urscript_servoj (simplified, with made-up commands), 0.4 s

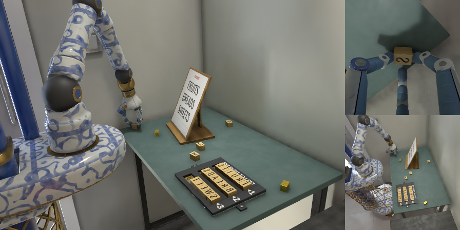R joints -49 37 -4 119 3 14 -54, 375 311 28, 14 10 -98, -13 99 9, 28, tips 0 -24 147, 20 14 147, -15 9 144. Torso joints 531. Base. Camera 7 -851 523, 40 84 -36, 88 -46 -8
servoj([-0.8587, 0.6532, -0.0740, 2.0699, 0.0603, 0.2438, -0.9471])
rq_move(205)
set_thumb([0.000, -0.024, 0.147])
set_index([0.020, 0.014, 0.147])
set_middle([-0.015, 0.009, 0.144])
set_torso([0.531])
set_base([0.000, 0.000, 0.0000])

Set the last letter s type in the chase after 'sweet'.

servoj([-0.8614, 0.5640, -0.0902, 2.0877, 0.0719, 0.3207, -0.9126])
rq_move(233)
set_thumb([0.000, -0.018, 0.145])
set_index([0.015, 0.007, 0.144])
set_middle([-0.015, 0.008, 0.144])
